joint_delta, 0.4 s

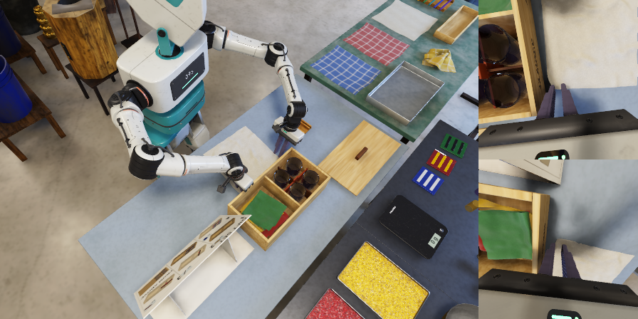R joints 109 34 -130 99 -69 49 154, 475 -139 48, 3 22 -97, -98 21 2, 16. L joints 79 26 -87 75 91 -81 -55, 527 103 44, -6 -17 -98, -97 22 2, 16. Torso joints 368. Base. Camera 757 -686 1211, -26 48 -84, 85 53 4

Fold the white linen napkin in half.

R564442495535499556606500 L538512498575481462564500 B500500500
